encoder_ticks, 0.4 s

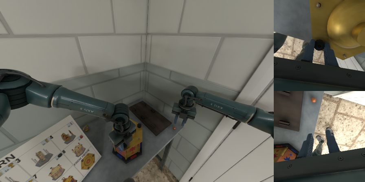R joints 70 53 -75 96 -102 89 70, 479 -283 162, 0 0 -100, -48 -88 0, 31. L joints 102 17 -118 110 -87 64 -52, 373 35 155, 0 0 -100, 64 -77 0, 23. Torso joints 488. Base. Camera 119 -7 618, 85 -6 -53, -7 -100 0
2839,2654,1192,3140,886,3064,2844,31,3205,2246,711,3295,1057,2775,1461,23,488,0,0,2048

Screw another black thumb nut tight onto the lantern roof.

2839,2654,1192,3140,886,3064,2844,31,3194,2249,722,3295,1048,2791,834,15,488,0,0,2048
